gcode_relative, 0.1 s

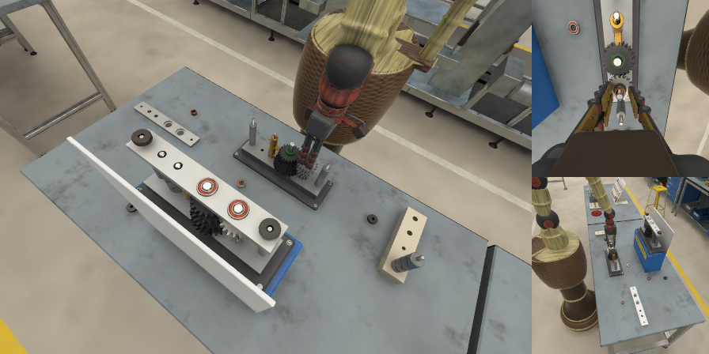R 427 74 149, 0 -1 -100, -100 0 0, 33. Base. Camera 839 164 675, -46 -24 -86, -58 81 8

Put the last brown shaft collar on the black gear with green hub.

G91 G1 X0.2 Y0.0 Z14.9 A-0.1 B0.1 C0.0 S37.7
